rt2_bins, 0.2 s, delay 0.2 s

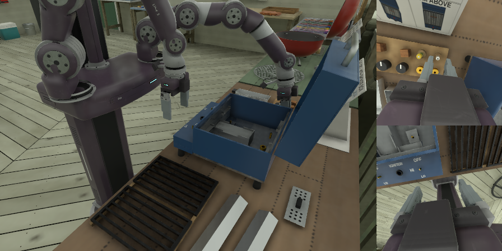R 286 24 207, 0 0 -100, 0 -100 0, 94. L 595 418 94, 25 0 -97, 0 -100 0, 30. Base. Camera 676 -523 594, -44 70 -56, 85 53 0

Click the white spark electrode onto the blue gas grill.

0 128 128 128 128 128 128 0 127 128 115 128 128 128 173 128 128 128
